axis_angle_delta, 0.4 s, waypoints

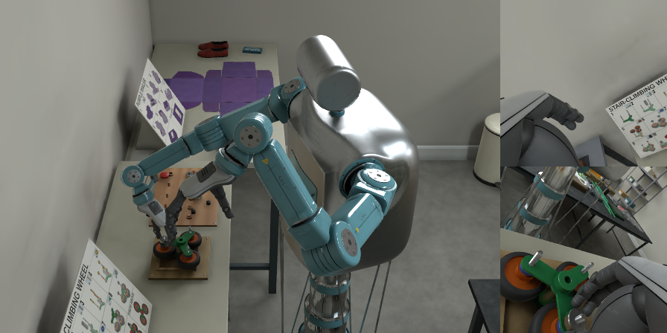R 473 -220 80, 0 1 -100, -52 86 1, 28, tips 15 25 124, 24 68 125, 7 68 125. L 464 327 593, 0 0 -100, -100 0 0, 96, tips 15 12 123, 21 -106 124, 4 -106 125. Base. Camera 668 1327 1437, -24 -78 -58, -96 29 0

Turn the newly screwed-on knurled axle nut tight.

right position: 0.0 0.0 0.0; rotation: -0.02 0.00 1.00 25.8; gripper: 2.8; thumb: 0.0 0.1 0.0; index: 0.0 -0.1 0.0; middle: 0.0 -0.1 -0.1
left position: 0.0 0.0 0.0; rotation: -0.98 0.17 -0.13 0.1
base: 0.0 0.0 0.0
